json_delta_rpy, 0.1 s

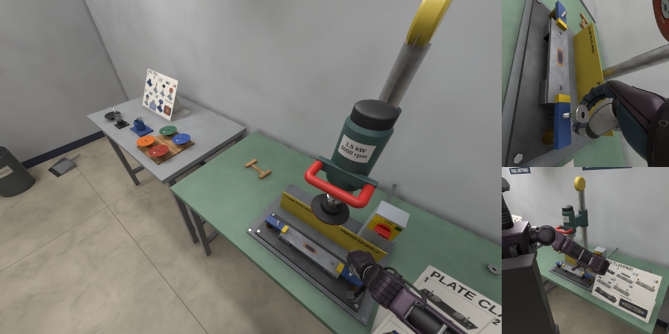R 343 -362 110, 2 -31 -95, 100 5 1, 29, tips 12 19 105, 20 60 105, 5 61 105, -9 35 47, -18 35 43. Base. Camera 132 -10 789, 72 -6 -69, -8 -100 0

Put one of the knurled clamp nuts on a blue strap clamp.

{"arm": {"position": {"x": -0.5, "y": 2.0, "z": -1.6}, "grip": 0.18}}
